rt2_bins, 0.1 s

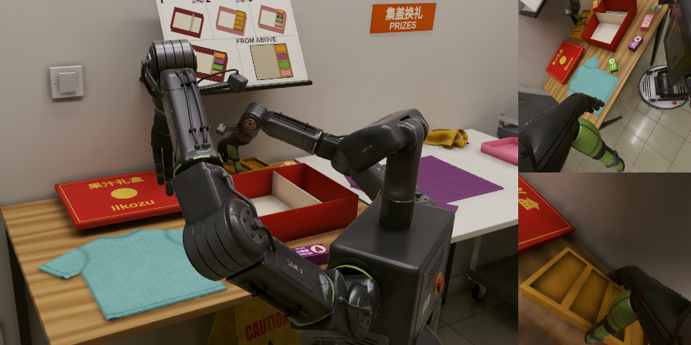R 657 -408 54, -1 -1 -100, 92 -39 0, 96, tips 15 -12 123, 21 106 124, 4 103 125, -12 103 121, -28 99 105. L 306 291 324, -24 33 -91, -52 75 41, 96, tips 15 12 123, 21 -106 124, 4 -106 125, -13 -107 122, -28 -104 102. Base. Camera -246 1032 731, 45 -81 -37, -87 -50 4

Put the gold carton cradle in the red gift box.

0 125 130 132 127 127 126 26 128 128 128 128 128 128 128 128 128 128 128 128 128 128 128 128 128 128 128 128 128 0 128 128 128 128 128 128 128 128 128 128 128 128 128 128 128 128 128 128
